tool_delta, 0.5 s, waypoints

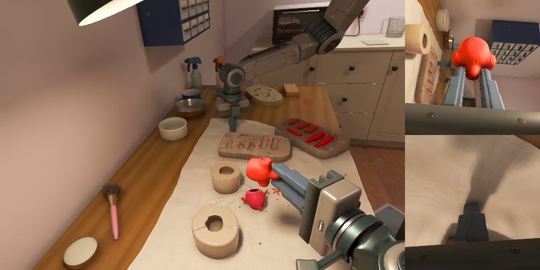R 76 467 808, 0 100 1, 98 0 20, 0. L 111 291 327, -44 2 90, 1 -100 3, 19. Camera 481, -4 51 86, 100 8 0

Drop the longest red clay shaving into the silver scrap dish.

R500500477500500500502 L500500500500500500497
